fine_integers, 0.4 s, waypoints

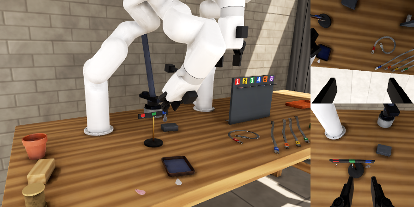R 386 -187 167, -68 6 -73, 8 100 0, 33. L 463 3 305, 0 0 -100, 0 100 0, 89. Camera 968 -654 347, -80 55 -23, 57 82 0
38619,-18724,16668,-928,-23876,-413,3333,46294,290,30460,-6,31415,-11,8899

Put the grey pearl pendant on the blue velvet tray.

37195,-16974,12772,-1046,-22686,-517,3334,46284,309,30463,-6,31415,0,8900
